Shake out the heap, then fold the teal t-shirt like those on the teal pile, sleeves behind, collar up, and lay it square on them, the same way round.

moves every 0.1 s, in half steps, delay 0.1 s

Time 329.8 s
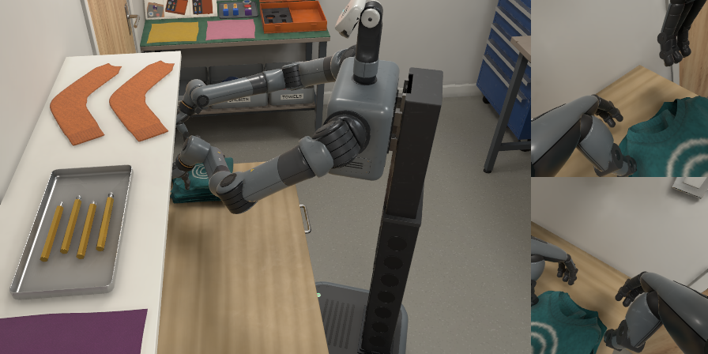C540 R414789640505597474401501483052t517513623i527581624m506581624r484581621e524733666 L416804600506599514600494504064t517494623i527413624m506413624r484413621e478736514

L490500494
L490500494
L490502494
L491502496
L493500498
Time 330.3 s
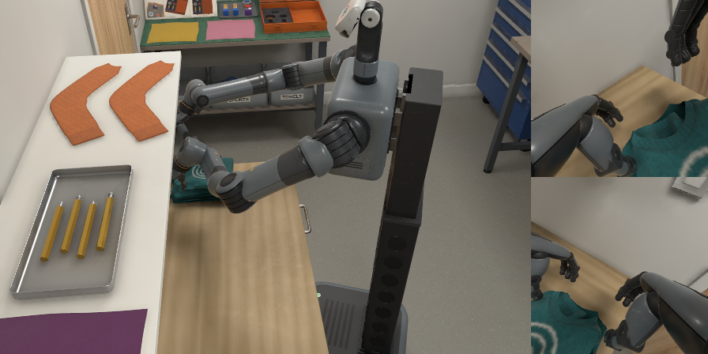C540 R414789640505597474401501483052t517513623i527581624m506581624r484581621e524733666 L413804599506599514600494504064t517494623i527413624m506413624r484413621e478735514

L493500498
hold
hold
hold
R510488506501498504500t500494500i500505500m500505500r499506500 L501486498
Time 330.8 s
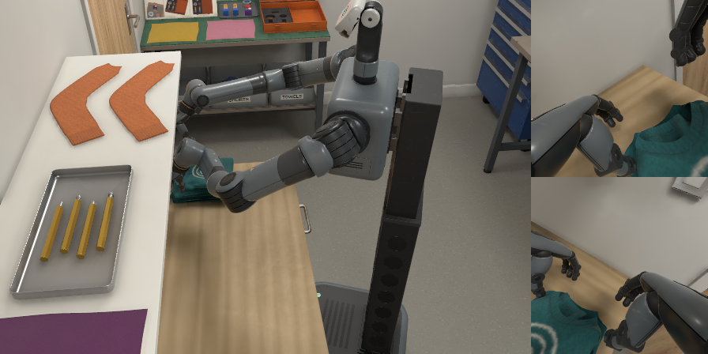C540 R414789640505597474401501483052t517513623i527581624m506581624r484581621e524733666 L412804598506599514600494504064t517494623i527413624m506413624r484413621e478735514

R518476512505500509500t500489500i501510500m500510500r499511500 L501472496499500504500
R531466520505502511500 L503460497498502509500
R543462525504504513500m500506500 L506454498497502511500e491482484
R548464530504510513500 L511452503498504513500e491480484
R551468531503512512500 L516456506496506516500
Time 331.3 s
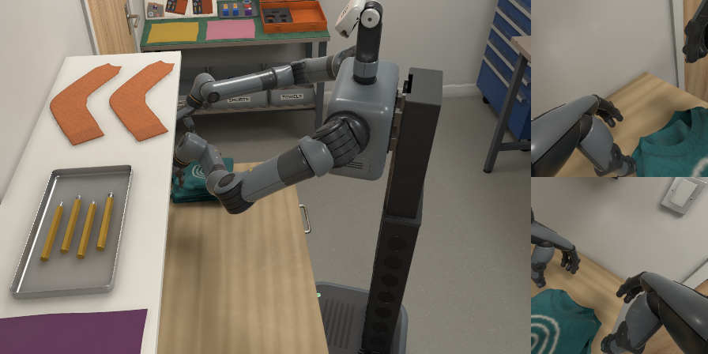C540 R420782644497597478401493484071t517503623i528590624m506590625r483591621e534734675 L412797598500599513600499503064t517494623i527413624m506413624r484413621e477733511

R552470531503512510500 L522460510494506516500
R553472533501514510500 L527464513494506514500
R554476535501514510500 L532470516496506514500
R555482534503512510500 L534474517496506516500
R557486532503512510500 L536482517494508516500
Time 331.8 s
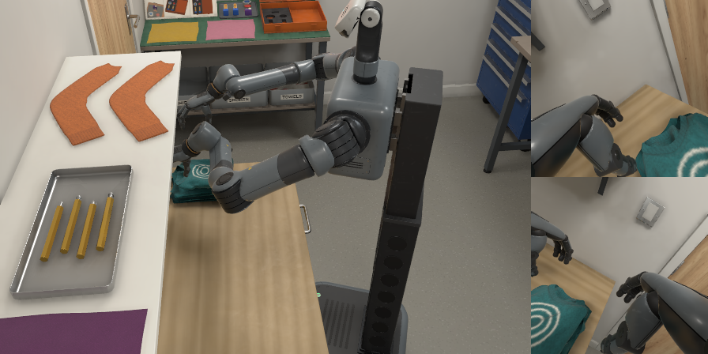C540 R434774654483597482402483497072t517502623i528591624m506591625r483592621e554734684 L418786601486599509599514497064t517494623i527413624m506413624r484413621e476731509

R556488530501514510500 L538490518492508517500
R556490528499514511500 L544494523492506517500
R558494527499514511500 L549496526490506517500e499504525
R558494527499514511500 L554496530490506517500e499504532
R557496525499514511500 L559496533491506519500e504508536
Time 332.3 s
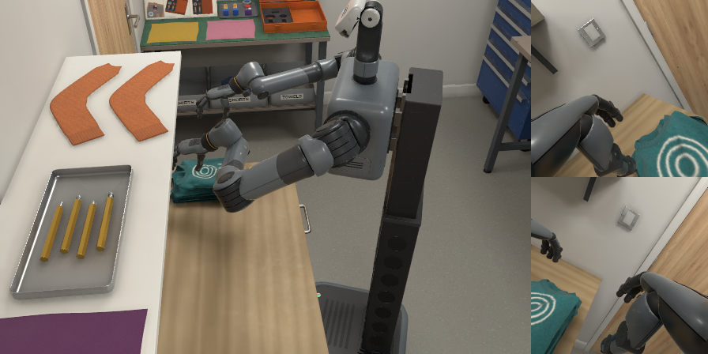C540 R449771662471595486404472510073t517502623i528591624m506591625r483592621e575734687 L429783606471596503595529489064t517494623i527413624m506413624r484413621e476732512

R559496525499514511500 L566500535491506519500e508512543
R557498523499514511500 L569500537490504517500e509514547
R547500518500512508500 L557500532491504513500e508512543
R533502513500508506500 L540500524494504510500e507508531
R516502506 L520502511497502505500
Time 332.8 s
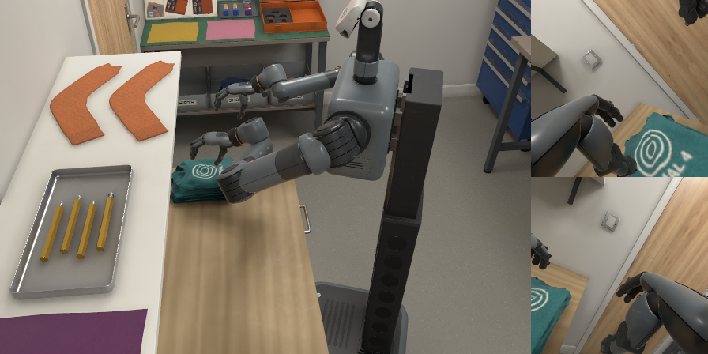C540 R465769670459591490410462523073t517502623i528591624m506591625r483592621e596737681 L446782616455589497588544481064t517494623i527413624m506413624r484413621e478735525

hold
L499500498
hold
L500500500
hold
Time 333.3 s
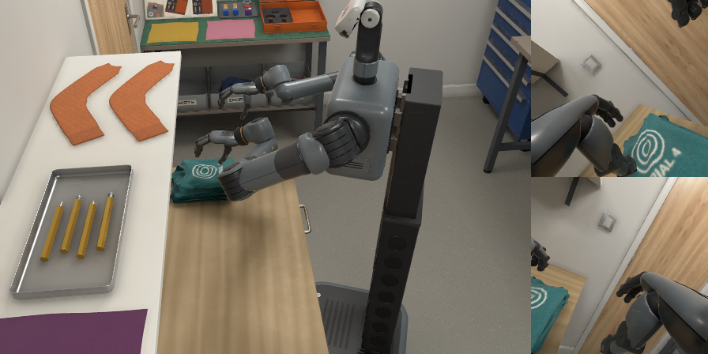C540 R466770670458590490411461524073t517502623i528591624m506591625r483592621e597737681 L448782617453588497587545480064t517494623i527413624m506413624r484413621e478735525

Lt505498501i500496500m500499500
Lt529483500i502484498m500489501r500496500
Lt551458488i503468491m500470499r498483499
Lt552435470i505457481m500449488r497465493
Lt523425455i504463477m500448478r495453480
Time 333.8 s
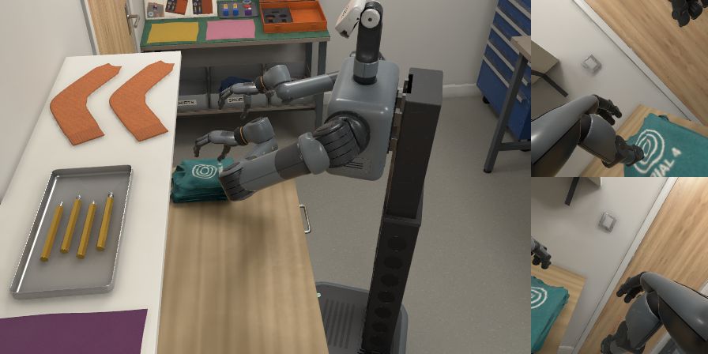C540 R466770670458590490411462524073t517502623i528591624m506591625r483592621e597737681 L448782617453588496587545480064t544480624i529398623m506401626r483408621e478735525

Lt493439460i503477482m500464478r497467483
Lt483465476i501489489m500486489r498478483
Lt488487492i501494494m500494494r499490490
Lt495496498
L500506500t495497499
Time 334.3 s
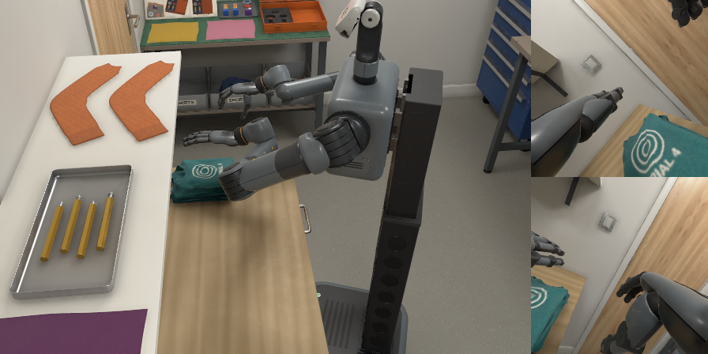C540 R466770670458590490411462524073t517502623i528591624m506591625r483592621e597737681 L448782617453588497587545480029t563400575i533359598m506349604r478359600e478735525

L500520500501500502500
L502536499502502501500
L502550501505504503500
L502560499505502503500e513518502
L502562499505502503500e514516504
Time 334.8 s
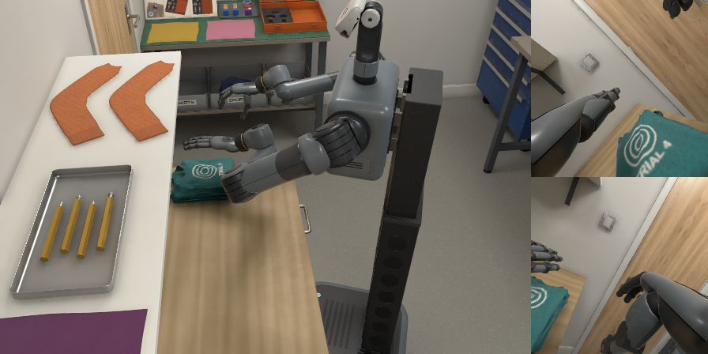C540 R466770670458590490411462524073t517502623i528591624m506591625r483592621e597737681 L448789617452588499586547480028t558397574i533357596m506347601r478356597e480738525

L502562501507504502500e514520504
L502562501507504502500e516522506
L502554499e516518506
L502540499502502501500
R500500500 L502528499
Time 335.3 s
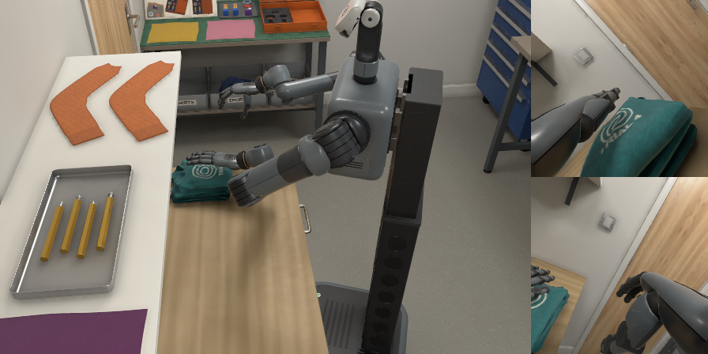C540 R466770670458590490411462524073t517502623i528591624m506591625r483592621e597737681 L448806617450587503585550480028t558397574i533357596m506347601r478356597e484744527

L500520500502500499500
L500518500
L500516500
L500514500
L500514500
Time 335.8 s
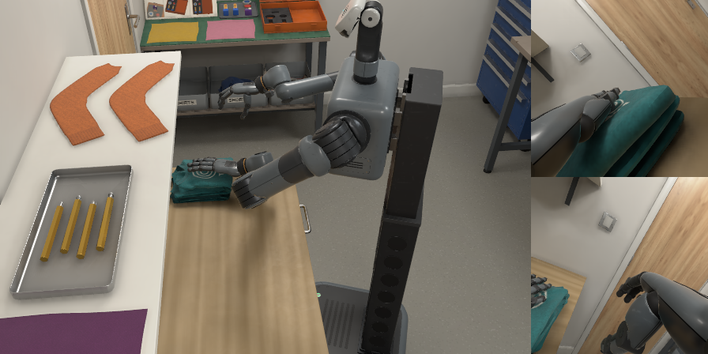C540 R466770670458590490411462524073t517502623i528591624m506591625r483592621e597737681 L448812617450586505584550480028t558397574i533357596m506347601r478356597e487746528

L500516500
L500516500
L499512498
hold
hold
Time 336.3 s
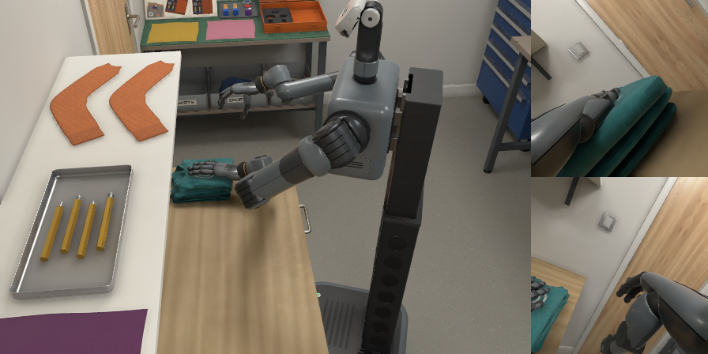C540 R466770670458590490411462524073t517502623i528591624m506591625r483592621e597737681 L448816617450586505584550480028t558397574i533357596m506347601r478356597e488748529

hold
L502502499
L502506499
L501506502
L501506502499500498500
L502506499
